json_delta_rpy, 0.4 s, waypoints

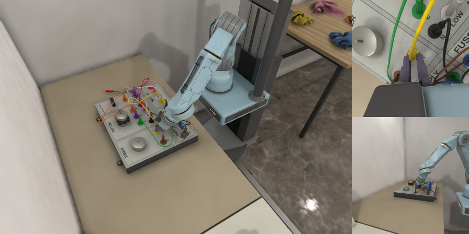R 534 201 73, 38 -38 -84, -71 -70 -1, 12. Base. Camera 797 848 918, -32 -59 -74, -87 49 -2

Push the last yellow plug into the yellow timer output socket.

{"arm": {"position": {"x": 0.0, "y": -0.6, "z": -12.7}, "rotation": {"roll": 0.1, "pitch": 0.8, "yaw": 0.1}, "grip": 0.01}, "base": {"forward": 0.0, "left": -0.3, "turn_left": 0.0}}
